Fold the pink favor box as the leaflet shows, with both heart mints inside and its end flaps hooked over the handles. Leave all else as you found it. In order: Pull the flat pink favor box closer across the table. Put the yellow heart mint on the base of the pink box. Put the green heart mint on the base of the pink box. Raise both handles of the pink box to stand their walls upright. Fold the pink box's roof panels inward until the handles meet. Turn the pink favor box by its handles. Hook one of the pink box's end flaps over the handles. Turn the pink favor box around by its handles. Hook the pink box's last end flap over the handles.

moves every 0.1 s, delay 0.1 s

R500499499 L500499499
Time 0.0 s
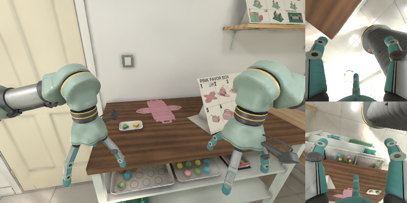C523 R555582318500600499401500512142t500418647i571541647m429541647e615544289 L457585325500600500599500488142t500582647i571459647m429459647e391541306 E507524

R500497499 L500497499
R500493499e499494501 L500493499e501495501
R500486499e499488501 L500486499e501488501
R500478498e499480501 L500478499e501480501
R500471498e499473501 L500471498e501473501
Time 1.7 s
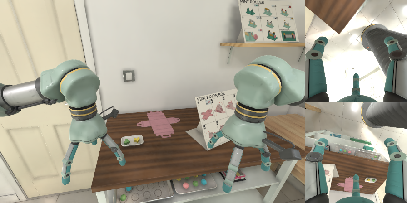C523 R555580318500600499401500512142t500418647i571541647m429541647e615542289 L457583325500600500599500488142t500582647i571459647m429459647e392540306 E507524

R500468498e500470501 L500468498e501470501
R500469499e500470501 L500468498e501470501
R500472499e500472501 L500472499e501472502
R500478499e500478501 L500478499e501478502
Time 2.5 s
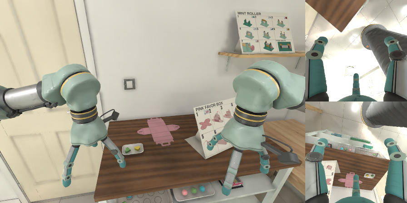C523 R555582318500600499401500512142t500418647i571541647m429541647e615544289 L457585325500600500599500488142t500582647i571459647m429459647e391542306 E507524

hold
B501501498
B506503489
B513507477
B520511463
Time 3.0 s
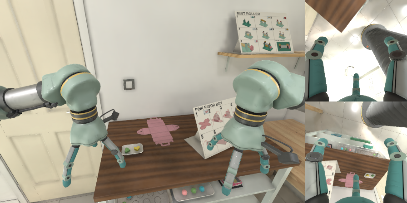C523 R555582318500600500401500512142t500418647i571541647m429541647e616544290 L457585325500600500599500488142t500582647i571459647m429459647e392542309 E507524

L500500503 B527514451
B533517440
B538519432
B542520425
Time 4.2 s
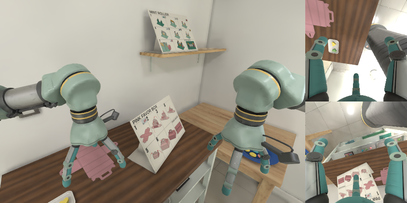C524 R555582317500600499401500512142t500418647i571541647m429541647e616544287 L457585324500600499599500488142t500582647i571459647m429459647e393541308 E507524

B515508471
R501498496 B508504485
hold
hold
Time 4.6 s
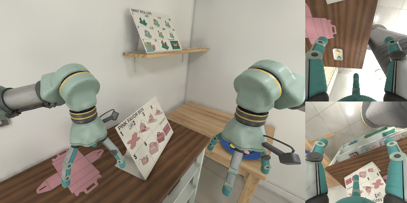C524 R555582317500600499401500512142t500418647i571541647m429541647e616543287 L457585324500600499599500488142t500582647i571459647m429459647e391541305 E507524

hold
hold
hold
E503503
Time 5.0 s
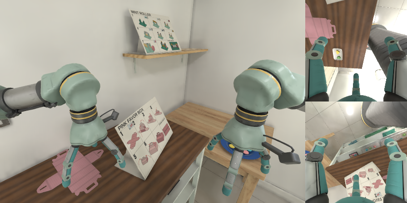C523 R555582318500600500401500512142t500418647i571541647m429541647e615544289 L457585325500600500599500488142t500582647i571459647m429459647e391541307 E507524

R500499499 E522520
E551548
E581576
E594589
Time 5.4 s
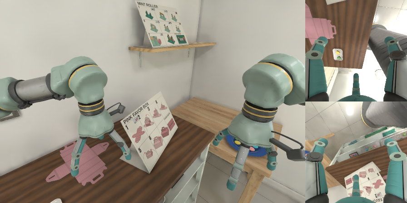C529 R565580311500600499403500523142t500418647i571541647m429541647e621541275 L468582329500600500597500478142t500582647i571459647m429459647e401539317 E513530

E584580
E556553
hold
hold
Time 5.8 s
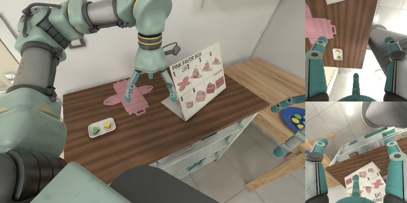C547 R589573288500600499415500553142t500418647i571541647m429541647e631534236 L503575336500600500585500447142t500582647i571459647m429459647e435532347 E532548

hold
hold
hold
hold
L495507510500493500500
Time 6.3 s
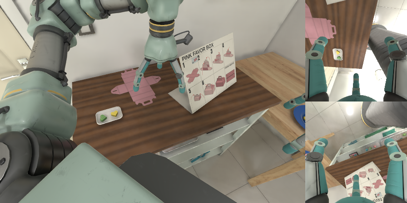C548 R590572286500600499416500555142t500418647i571541647m429541647e631534233 L505575336500600500584500446142t500582647i571459647m429459647e438532349 E533549

L490516522500486500500
L485528536500478500500
L481535545500472500500
L478540551501469500500
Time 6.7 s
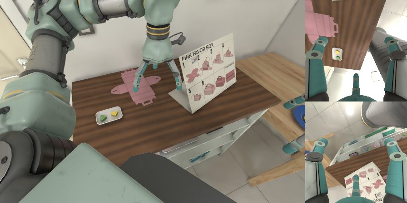C548 R590572286500600499416500555142t500418647i571541647m429541647e631534234 L502582345500600499592500461142t500582647i571459647m429459647e433536349 E533549

L477541553501467500500
L477542554501467500500
L477542554501466500500
L478542554501466500500
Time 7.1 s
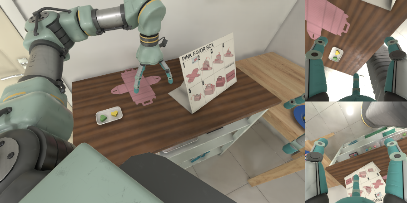C548 R590572286500600499416500555142t500418647i571541647m429541647e631534233 L496595361500600499600500495142t500582647i571459647m429459647e427545348 E533549

L478542554501466500500
L477542554501467500500
L477542554501467500500
L477542554501467500500
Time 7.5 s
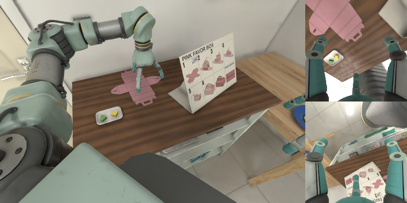C548 R590572286500600499416500555142t500418647i571541647m429541647e631534233 L489608378500600499595500530142t500582647i571459647m429459647e425552348 E533549

L478542554501466500500
L478542554501466500500
L478542553501467500500
L479542551501468500500
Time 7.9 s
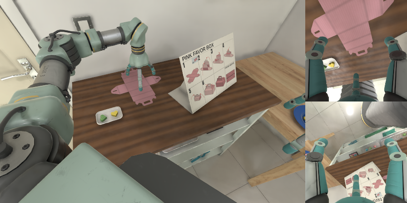C548 R590572286500600499416500555142t500418647i571541647m429541647e631534233 L483621395500600500579500561142t500582647i571459647m429459647e429559349 E533549

L481542547501470500500
L486543535501478500500
L491543521501486501500
L496539509
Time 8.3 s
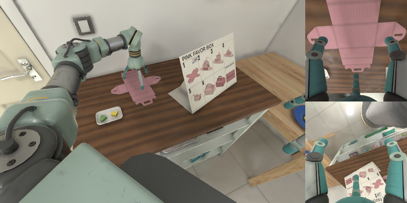C548 R590572286500600499416500555142t500418647i571541647m429541647e631534233 L477634408500600500560500580142t500582647i571459647m429459647e437566350 E533549

L499533502
L500522499
L500512498
hold
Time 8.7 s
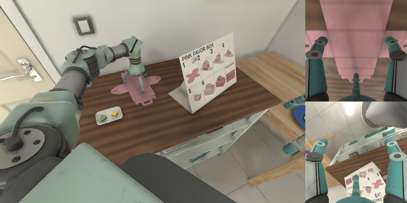C548 R590572286500600499416500555142t500418647i571541647m429541647e631534233 L477643409500600500558500581142t500582647i571459647m429459647e440571350 E533549

hold
L500499498
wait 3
L500497497
L500496496
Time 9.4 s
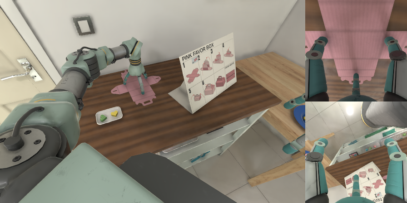C548 R590572286500600499416500555142t500418647i571541647m429541647e631534233 L477644409500600500558500581142t500582647i571459647m429459647e440571350 E533549

hold
hold
hold
hold
L500500498
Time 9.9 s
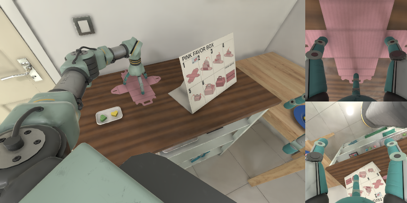C548 R590572286500600499416500555142t500418647i571541647m429541647e631534233 L477643408500600500558500581142t500582647i571459647m429459647e439571350 E533549

L500502498
L500504498
L500506498
L500506499
L500506499500500499500
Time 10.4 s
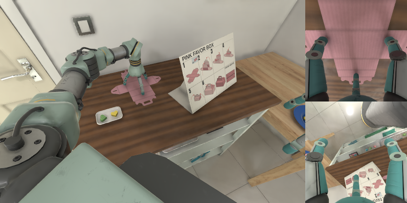C548 R590572286500600499416500555142t500418647i571541647m429541647e631534233 L477645408500600500558500581142t500582647i571459647m429459647e439572349 E533549

L501506499
L500507498
L500498498
hold
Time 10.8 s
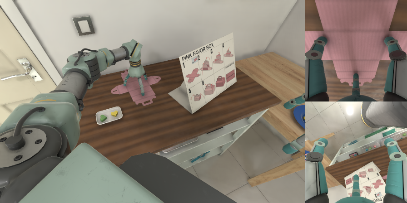C548 R590572286500600500416500555142t500418647i571541647m429541647e631534234 L477646409501600500558499581142t500582647i572458646m429458646e440573350 E533549

hold
hold
Li499501501
Lm501501501
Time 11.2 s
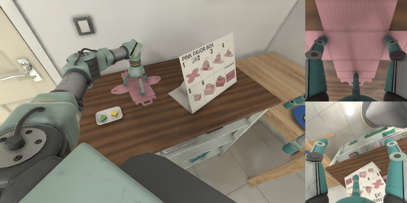C548 R590572286500600499416500555142t500418647i571541647m429541647e631534233 L477646408500600500558500581142t500582647i572458646m429459646e440572349 E533549

hold
L500500498500500501500i498501500
L508500493500497501500
L523501481500492501500
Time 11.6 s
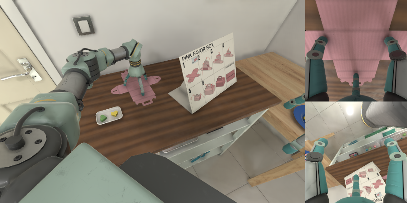C548 R590572286500600499416500555142t500418647i571541647m429541647e631534233 L477646409500600500558500581142t500582647i571459647m429459647e440572350 E533549

L538501468500486500500m500501500
L546501457500482500500
L546501451500479500500
L541501448500477500500i500500501
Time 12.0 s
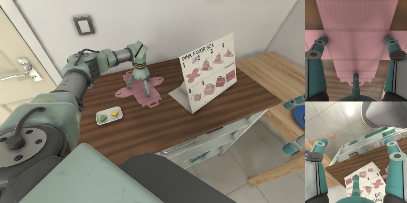C548 R590572286500600499416500555142t500418647i571541647m429541647e631534233 L487646400500600500547500588142t500583646i570460646m429459647e440573349 E533549

L533501446500475500500
L523501445500474500500
L513501445500474500500
L504501447500476500500t500499500
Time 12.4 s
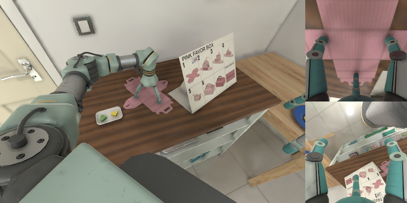C548 R590572286500600499416500555142t500418647i571541647m429541647e631534233 L497646385500600500523500597142t500583646i571460647m429459647e436576348 E533549

L499502454500481500500i499499500m500501499
L497502468t500498501
Lt500499501i499498500
L499501491499497500500m499499500
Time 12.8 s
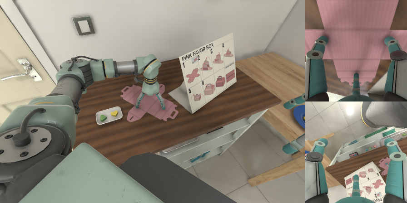C548 R590572286500600499416500555142t500418647i571541647m429541647e631534234 L497646373500600500505500600142t500582647i571460647m429460646e432577347 E533549

Li499498500
hold
Li499498500
L498502490500501500500t500499500
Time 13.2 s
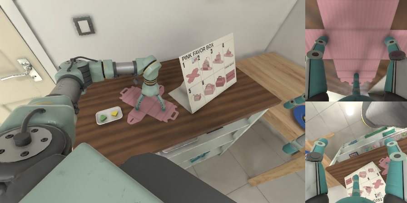C548 R590572286500600499416500555142t500418647i571541647m429541647e631534233 L497646372500600500503500600142t500582647i571460647m429460647e432577347 E533549

L496501476500503500500m499499500
L494501462500507500500t500499500i499498500m500498500
L493501452500513500500
L496502449500517500500
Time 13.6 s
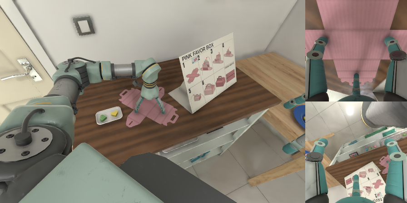C548 R590572286500600499416500555142t500418647i571541647m429541647e631534233 L496646364500600500509500600142t500582647i570458647m428459646e428578345 E533549

L501502450499518500500i500499499
L508501453499515500500
L516501456
L522501459500503500500m501499500
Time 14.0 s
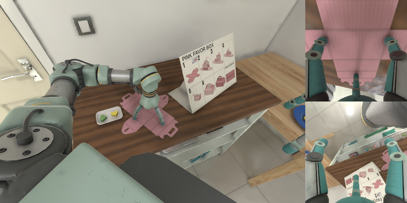C548 R590572286500600499416500555142t500418647i571541647m429541647e631534234 L498646351500600500525500597142t500582647i571458646m429459647e428578345 E533549

L526501461500498500500i500500501
L524501467500496500500
L517501477i499501501
hold
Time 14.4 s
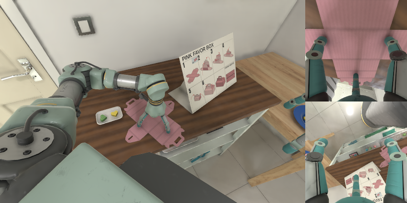C548 R590572287500600499416500555142t500418647i571541647m429541647e631534234 L505646341500600500523500597142t500582647i572458646m430458647e435581346 E533549

hold
L501502496i498500500m499500500
hold
Li497500501
L500496499t500492500i492504501m506504500
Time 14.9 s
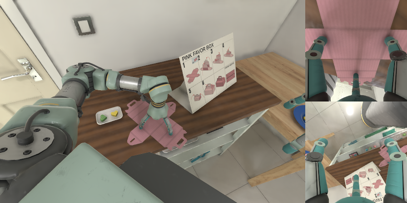C548 R590572286500600499416500555142t500418647i571541647m429541647e631534234 L506646340500600500522500597142t500582646i572459646m430459647e436582346 E533549

L500490498t500487500i488507501m510506500
L496483499i488506501m510506500
L488478501500499500500t500491500i490506500m509506500
L477476504500498500500t500494500i491505500m509506500
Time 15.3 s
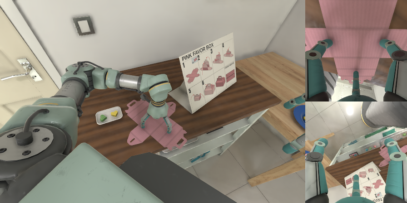C548 R590572286500600499416500555142t500418647i571541647m429541647e631534233 L505643340500600500522500598121t500569647i559466647m440465647e434580347 E533549

L466478507500497500500t500495500i491505500m509506500
L457480509500497500500t500495500i490505500m509505500
L453482511500496500500t500494500i490505500m510505500
L451483511500496500500t500493500i490506500m510505500
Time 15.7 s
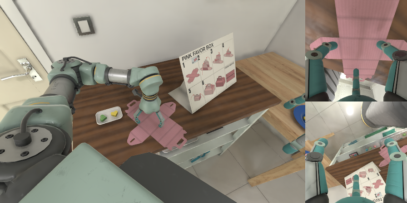C548 R590572286500600499416500555142t500418647i571541647m429541647e631534233 L494637342500600500519500598099t500562647i548472647m451472647e423575344 E533549

L451483512500496500500t500492500i490506500m510506500
L450485511500496501500t500491500i490506500m510506500
L450488511500496501500t500491500i490506500m510506500
L449492512500496501500t500492500i489506500m511506500
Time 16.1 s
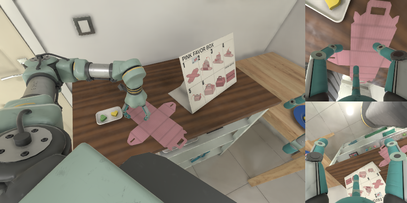C548 R590572286500600499416500555142t500418647i571541647m429541647e631534233 L479632346500600500515500599074t500551647i536479647m463479647e409569338 E533549

L449495512500496500500t500489500i490506500m511506500
L448498512500495500500t500488500i495503500m505503500
L448498512500495500500t500488500i496502500m504503500
L451498511500496500500t500495500i498501499m502501499
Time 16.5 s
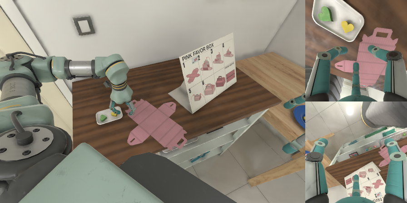C548 R590572287500600499416500555142t500418647i571541647m429541647e631534233 L463632351500600500510500599052t500538647i528484647m472484647e397564330 E533549

L456498510500496500500t500492497i486508495m514508495
L465498507t500497500i499501500m501501500
L478499504t500494499i495503499m505503499
Lt500487497i488507495m512507495
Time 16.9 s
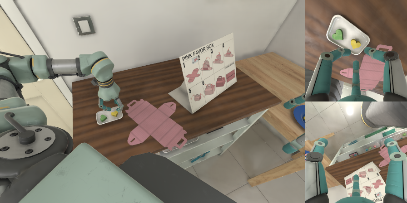C548 R590572287500600499416500555142t500418647i571541647m429541647e631534234 L452631354500600499507501600039t500531646i522487646m478487646e389559323 E533549

L496499500t500499501i504498501m496498501
hold
hold
hold
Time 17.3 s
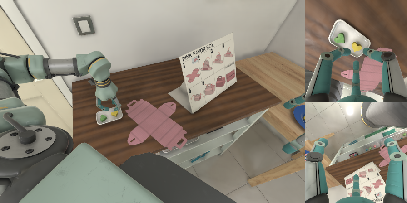C548 R590572287500600499416500555142t500418647i571541647m429541647e631534234 L451632354500600499507501600041t500530647i524486646m476486646e389559323 E533549

L500508499501504500500t500502500i504498501m497498501
L500518500501507500500t500502500i503498500
L500526500501508501500i502499500m498499500
L500528500
